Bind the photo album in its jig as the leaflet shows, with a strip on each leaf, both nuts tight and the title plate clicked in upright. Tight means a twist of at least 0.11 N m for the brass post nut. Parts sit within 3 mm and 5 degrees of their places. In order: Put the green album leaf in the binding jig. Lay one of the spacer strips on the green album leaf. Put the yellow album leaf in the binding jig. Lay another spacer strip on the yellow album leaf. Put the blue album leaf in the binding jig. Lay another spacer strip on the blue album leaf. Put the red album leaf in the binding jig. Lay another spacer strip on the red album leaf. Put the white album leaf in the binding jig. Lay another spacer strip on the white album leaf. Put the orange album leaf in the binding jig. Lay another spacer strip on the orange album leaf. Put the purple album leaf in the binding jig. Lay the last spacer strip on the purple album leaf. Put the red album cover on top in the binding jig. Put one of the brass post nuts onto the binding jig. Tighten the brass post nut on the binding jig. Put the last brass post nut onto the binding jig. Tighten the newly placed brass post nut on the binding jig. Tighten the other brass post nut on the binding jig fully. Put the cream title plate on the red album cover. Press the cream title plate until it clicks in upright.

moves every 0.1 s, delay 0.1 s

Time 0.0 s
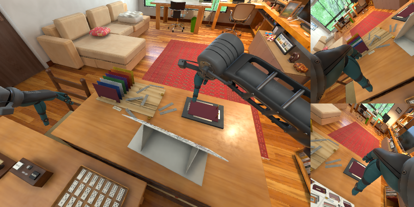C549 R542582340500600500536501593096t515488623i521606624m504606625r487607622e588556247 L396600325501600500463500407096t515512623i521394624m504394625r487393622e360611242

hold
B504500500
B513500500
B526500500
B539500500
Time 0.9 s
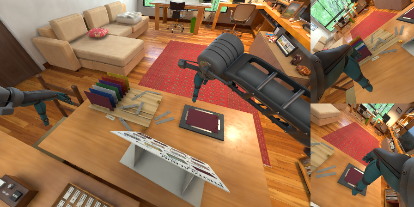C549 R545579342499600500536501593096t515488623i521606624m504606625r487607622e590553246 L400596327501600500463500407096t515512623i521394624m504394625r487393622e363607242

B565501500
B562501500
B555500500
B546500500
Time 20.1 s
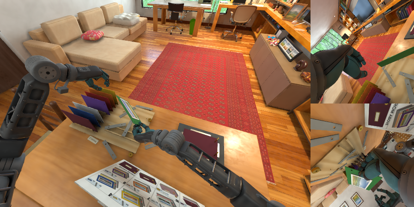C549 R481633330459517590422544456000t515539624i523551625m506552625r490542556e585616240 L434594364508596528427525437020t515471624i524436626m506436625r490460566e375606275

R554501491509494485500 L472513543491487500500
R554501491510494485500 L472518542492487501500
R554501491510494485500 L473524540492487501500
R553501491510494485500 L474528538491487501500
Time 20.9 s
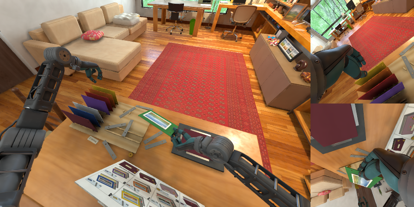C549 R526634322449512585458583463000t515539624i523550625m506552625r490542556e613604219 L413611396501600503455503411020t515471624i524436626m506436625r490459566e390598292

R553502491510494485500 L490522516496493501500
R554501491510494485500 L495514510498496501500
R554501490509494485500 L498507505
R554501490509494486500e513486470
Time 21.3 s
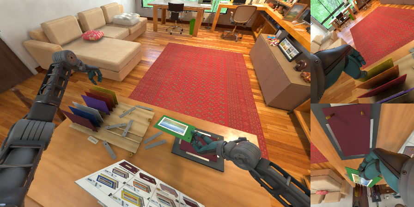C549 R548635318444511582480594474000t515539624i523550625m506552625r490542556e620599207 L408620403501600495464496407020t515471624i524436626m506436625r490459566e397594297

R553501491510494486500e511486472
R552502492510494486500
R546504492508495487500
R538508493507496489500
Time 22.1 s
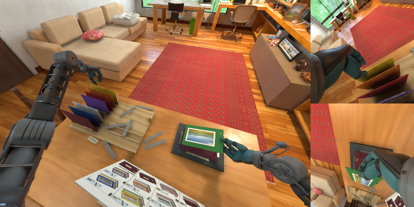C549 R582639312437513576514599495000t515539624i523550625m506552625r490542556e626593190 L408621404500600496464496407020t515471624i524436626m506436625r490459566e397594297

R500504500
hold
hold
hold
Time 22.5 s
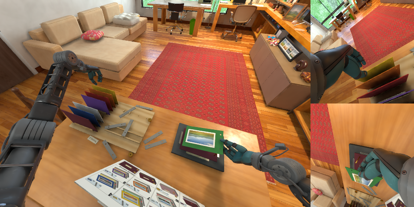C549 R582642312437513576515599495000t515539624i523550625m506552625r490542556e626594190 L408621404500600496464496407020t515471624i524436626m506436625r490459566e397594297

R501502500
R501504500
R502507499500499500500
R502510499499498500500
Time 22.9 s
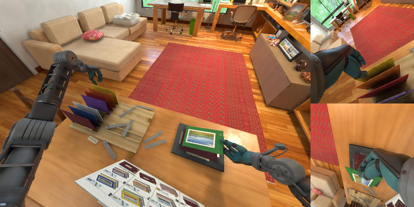C549 R583642312437513576515599495000t515539624i523550625m506552625r490542556e626594190 L408621404500600496464496407020t515471624i524436626m506436625r490459566e397594297

R502512499
R501511500
R501507500
R500504500
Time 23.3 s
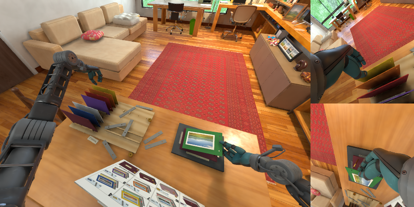C549 R583647312435514575515599494000t515539624i523550625m506552625r490542556e625595190 L408621404500600496464496407020t515471624i524436626m506436625r490459566e397594297

hold
hold
hold
hold
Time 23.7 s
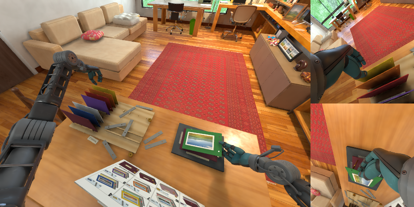C549 R583648312435514575515599494000t515539624i523550625m506552625r490542556e625596191 L408621404500600496464496407020t515471624i524436626m506436625r490459566e397594297

hold
R501501500
hold
R500503500500499500500
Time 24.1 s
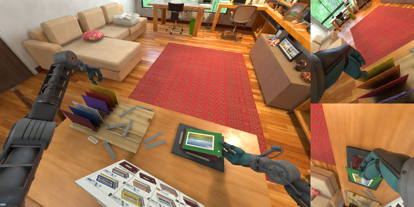C549 R584648312435514575515599494000t515539624i523550625m506552625r490542556e625596190 L408621404500600496464496407020t515471624i524436626m506436625r490459566e397594297

R499503500
R500504499
R500505499
R500505500
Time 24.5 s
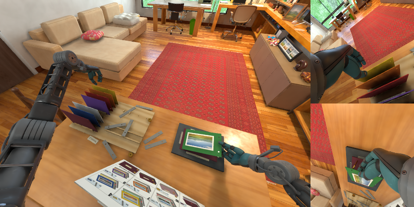C549 R583649312435514574515599494000t515539624i523550625m506552625r490542556e625596191 L408621404500600496464496407020t515471624i524436626m506436625r490459566e397594297

R500504500
R500503500
hold
Rt502517493i499493497m500494497r500501500
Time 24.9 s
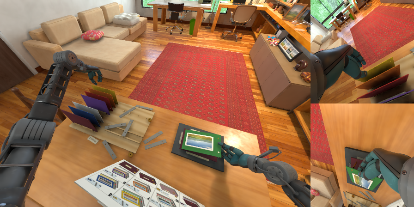C549 R583651312435514575515599494000t515538624i523551625m506551624r490542556e625597191 L408621404500600496464496407020t515471624i524436626m506436625r490459566e397594297

hold
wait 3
R500500500499500500500
hold
R500500501499500500500
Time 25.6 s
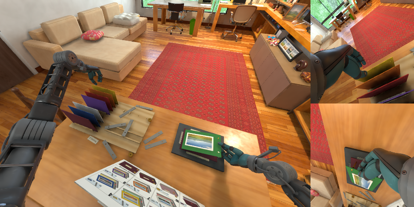C549 R583651312435515574515599493000t516539624i524551625m507551625r490543556e625597191 L408621404500600496464496407020t515471624i524436626m506436625r490459566e397594297

hold
hold
R500500500501500500500
R500500500502500500500
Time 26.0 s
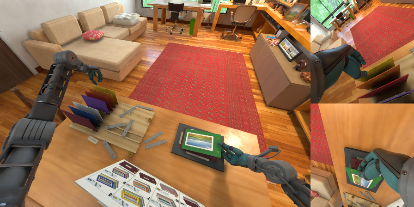C549 R583651312435515574515599493000t516539624i524551625m507551625r490543556e625597191 L408621404500600496464496407020t515471624i524436626m506436625r490459566e397594297

R500500500503500499500
R500500500503500499500
R500500500503500499500
R500501500503500499500
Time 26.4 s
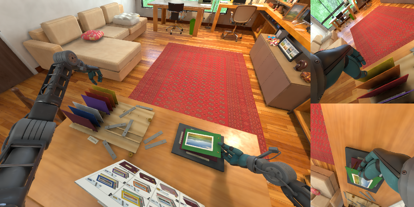C549 R583651312435513575516599496000t516539624i524551625m507551625r490543556e625597191 L408621404500600496464496407020t515471624i524436626m506436625r490459566e397594297

R500501500503500499500
R500501500503500499500
R501500500503500499500
R501500500503500499500
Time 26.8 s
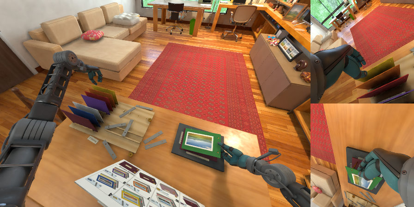C549 R583651312435511575518598501000t516539624i524551625m507551625r490543556e625598190 L408621404500600496464496407020t515471624i524436626m506436625r490459566e397594297

R500500500503500499500
R500501500503500499500
R500501500503500499500
R500501500502500499500
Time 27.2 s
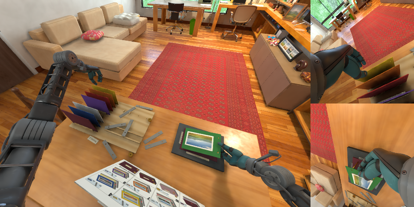C549 R583652312435509576519598505000t516539624i525551625m507551625r490543556e625598189 L408621404500600496464496407020t515471624i524436626m506436625r490459566e397594297

hold
R500500500501500500500
R500500500502500499500
hold
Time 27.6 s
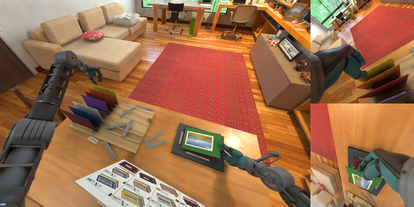C549 R583652312435508576520598507000t516539624i525551625m507551625r490543556e625598188 L408621404500600496464496407020t515471624i524436626m506436625r490459566e397594297

hold
hold
R500500500499500498500
R500501500498500496500
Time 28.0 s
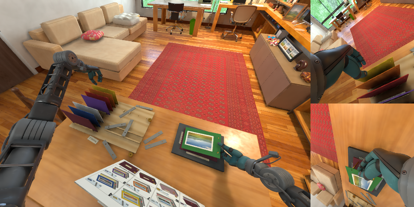C549 R583652312436508576521598508000t516539624i525551625m507551625r490543556e625598188 L408621404500600496464496407020t515471624i524436626m506436625r490459566e397594297

R500502500497500492500
R499503500496500489500
R499504500495500487500
R500506501495500487500
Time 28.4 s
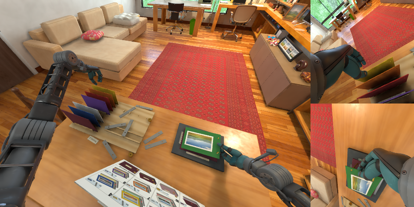C549 R583653312437519575533594503000t516539623i525551625m507551625r490543556e625597190 L408621404500600496464496407020t515471624i524436626m506436625r490459566e397594297

R500505501497501490500t502516494i497491496m499494497
R500504501498501494500t501512496i497492497m499496498
R500502500499500497500t500504499i499497499m500499500
Rt499499500i500501500m500502500
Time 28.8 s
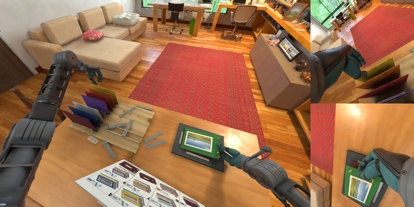C549 R583656312441530575544590499000t517539624i524553626m506550625r490543556e625597192 L408621404500600496464496407020t515471624i524436626m506436625r490459566e397594297

Rt499497500i500502500m501504500
Rt499495500i500504500m500506500
Rt499493500i500507499m500508500r500498504
Rt499495500i499507499r500499505
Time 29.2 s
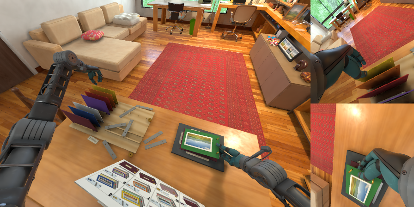C549 R583656312441531575545589499005t516535624i525556626m507555625r490543556e624597193 L408621404500600496464496407020t515471624i524436626m506436625r490459566e397594297

Rt499499501i499503500m500506501r500499505
Rm500506501r500499505
R503502498m500506502r500499505
R505502497t500501500m500507502r500499504
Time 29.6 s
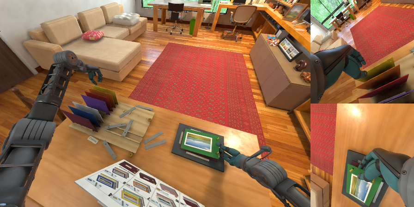C549 R583655312441531575545589499012t515532625i524561626m506557624r490541563e624597193 L408621404500600496464496407020t515471624i524436626m506436625r490459566e397594297

R510503495
R514502494m500507502
R516498493499500498500
R514490494498500496500m500505501
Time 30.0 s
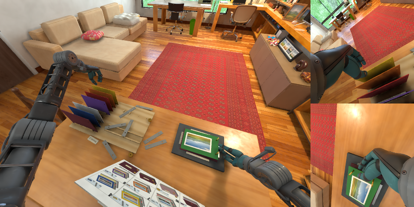C549 R587655311441531575545589498013t515533625i524561626m506562626r490541566e625596191 L408621404500600496464496407020t515471624i524436626m506436625r490459566e397594297

R510478496497500491500m500500499e504484498
R507469498495500488500m500496499e503485502
R504463499495500486500e502486506
R501464499494500486500
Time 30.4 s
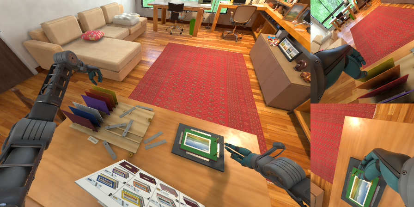C549 R592646309446543573557582494013t515533625i524561626m506563626r490541566e626591190 L408621404500600496464496407020t515471624i524436626m506436625r490459566e397594297

R500471500496500488500
R499481501497500492500m500499500
R499492501
hold
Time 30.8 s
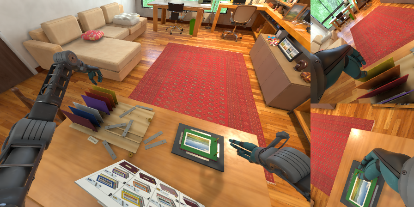C549 R592636308453554570568572489012t515533625i524561626m506561626r490541566e627587193 L408621404500600496464496407020t515471624i524436626m506436625r490459566e397594297

R500500500
hold
Rt500495500i500505500m500505500
R498501501500498499500
R495501501500496497500
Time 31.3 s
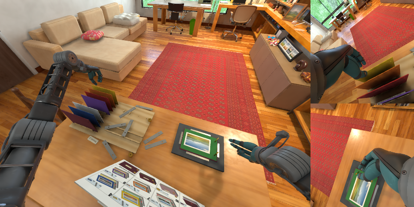C549 R592636309453554570569572490016t515531625i524563626m506563626r490541566e627587193 L408621404500600496464496407020t515471624i524436626m506436625r490459566e397594297

R489501502501493495500
R484502503502489494500
R480503504502486492500
R478503505502484491500
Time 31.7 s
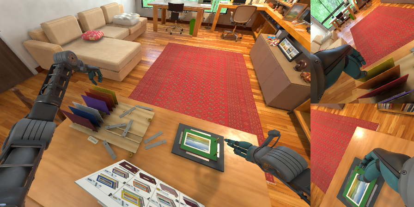C549 R587637309449557564574567500022t515528625i524565626m506565626r490541566e626588195 L408621404500600496464496407020t515471624i524436626m506436625r490459566e397594297

R476503505502483490500
R477503505502483490500
R476503505502483490500
R476503505501483490500
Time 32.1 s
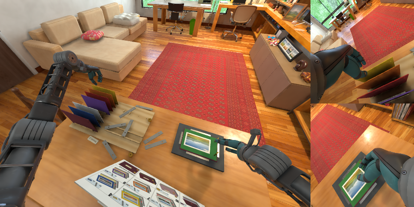C549 R577638311443563553581555521022t515528625i524565626m506565626r490541566e625589199 L408621404500600496464496407020t515471624i524436626m506436625r490459566e397594297

R476503505501483490500
R476503505502483490500
R476503504502483490500
R476503504502483491500
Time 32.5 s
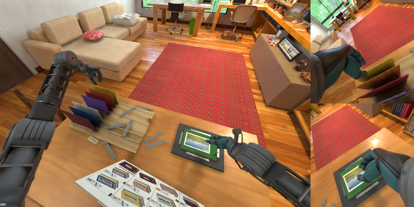C549 R566640312442571540580542542022t515528625i524565626m506565626r490541566e623590205 L408621404500600496464496407020t515471624i524436626m506436625r490459566e397594297

R476503505502483491500
R476502505502483490500e494497517
R476502505502483490500
R476503505502483490500
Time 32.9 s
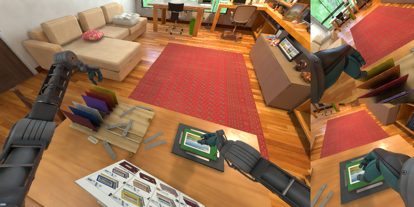C549 R556641314444578528572530562022t515528625i524565626m506565626r490541566e621590212 L408621404500600496464496407020t515471624i524436626m506436625r490459566e397594297

R475504504502483490500
R474503504502483490500
R475502505502483490500
R475502505502483490500
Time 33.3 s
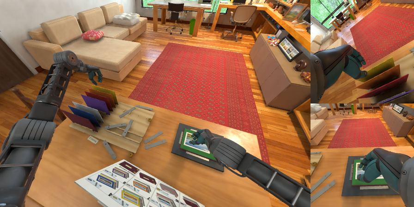C549 R546643315450585517558519579022t515528625i524565626m506565626r490541566e618590219 L408621404500600496464496407020t515471624i524436626m506436625r490459566e397594297

R475503505502483491500
R475503504501483491500
R475503504502483490500
R474503504502483490500
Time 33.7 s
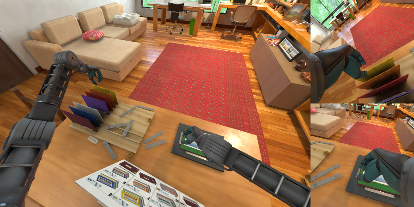C549 R536644317459591507538510592022t515528625i524565626m506565626r490541566e613589227 L408621404500600496464496407020t515471624i524436626m506436625r490459566e397594297

R474503504502483490500
R475502505502483490500
R475503504502483490500
R475504504502483490500
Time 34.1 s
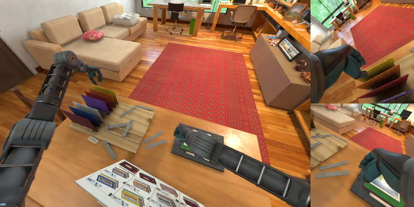C549 R526646318472596501515503599022t515528625i524565626m506565626r490541566e607587235 L408621404500600496464496407020t515471624i524436626m506436625r490459566e397594297

R474503503502483490500
R474503503502483491500
R474503504502483491500
R475504504502483490500
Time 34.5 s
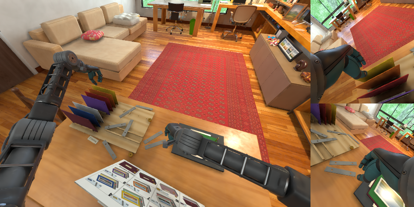C549 R516647320486599499490499600022t515528625i524565626m506565626r490541566e600585243 L408621404500600496464496407020t515471624i524436626m506436625r490459566e397594297

R477503503502485491500
R480502502501487492500
R486502502501491495500
R491501501501494497500
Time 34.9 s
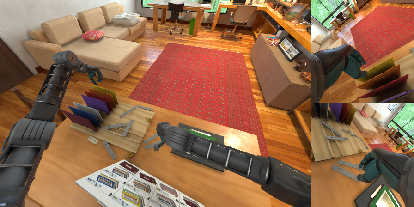C549 R507649321498600499469500595022t515528625i524565626m506565626r490541566e592583249 L408621404500600496464496407020t515471624i524436626m506436625r490459566e397594297

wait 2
R500500500
hold
R499501500
R497504499
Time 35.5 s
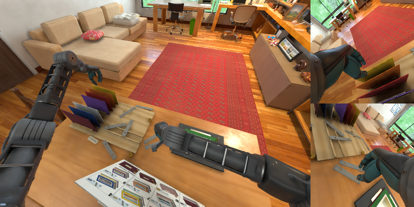C549 R506649321500600500466500594022t515528625i524565626m506565626r490541566e590582250 L408621404500600496464496407020t515471624i524436626m506436625r490459566e397594297

R494508497
R489515494499500501500
R486521493
R487523494500500501500
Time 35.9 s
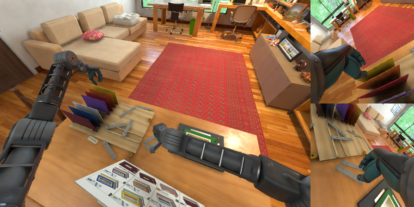C549 R503652320499600500466500594022t515528625i524565626m506565626r490541566e588584251 L408621404500600496464496407020t515471624i524436626m506436625r490459566e397594297

R490521496
R496515498
R499509499
hold
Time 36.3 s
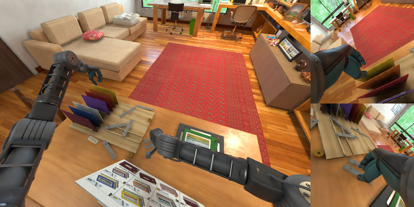C549 R499661318498600499466500594022t515528625i524565626m506565626r490541566e585589252 L408621404500600496464496407020t515471624i524436626m506436625r490459566e397594297

R500501500
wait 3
R500501501
R500502501499500501500
R500504500
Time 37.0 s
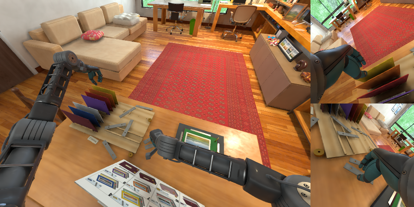C549 R499662318498600500466500594022t515528625i524565626m506565626r490541566e585590252 L408621404500600496464496407020t515471624i524436626m506436625r490459566e397594297

R500505500
R500506500
R499505500
R499505500
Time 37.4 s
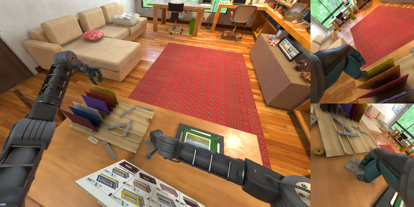C549 R499664318498600499466500594022t515528625i524565626m506565626r490541566e585591252 L408621404500600496464496407020t515471624i524436626m506436625r490459566e397594297

R500504500
R500503500
R500500500
hold
hold
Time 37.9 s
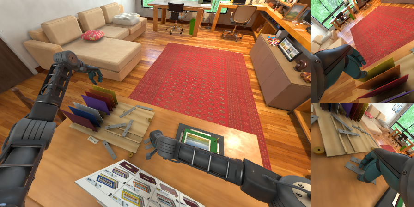C549 R498665318498600499466500594022t515528625i524565626m506565625r490541566e584592252 L408621404500600496464496407020t515471624i524436626m506436625r490459566e397594297

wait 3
Rt500506500i500494500m500495500
hold
Rt500506500i500493500m500494500
Rt500501500i500493500m500494500
Rt500504499i500497499m500498499
